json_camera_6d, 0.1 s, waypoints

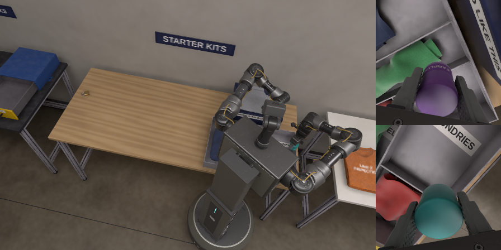R 711 137 1813, -5 59 81, 79 -47 39, 53. L 569 5 1894, -4 58 81, 79 -47 38, 45. Base. Camera 1681, 5 -58 -81
{"right": {"position": [0.711, 0.137, 1.813], "rotation": [-0.609, -0.659, 0.442, 0.792, -0.472, 0.387], "gripper": 0.053}, "left": {"position": [0.569, 0.005, 1.894], "rotation": [-0.606, -0.661, 0.443, 0.794, -0.473, 0.381], "gripper": 0.045}, "base": [0.000, 0.000, 0.000]}

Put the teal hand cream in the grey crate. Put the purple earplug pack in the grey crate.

{"right": {"position": [0.699, 0.155, 1.874], "rotation": [-0.606, -0.660, 0.444, 0.794, -0.470, 0.387], "gripper": 0.049}, "left": {"position": [0.568, 0.005, 1.894], "rotation": [-0.614, -0.656, 0.440, 0.789, -0.481, 0.384], "gripper": 0.040}, "base": [0.000, 0.000, 0.000]}
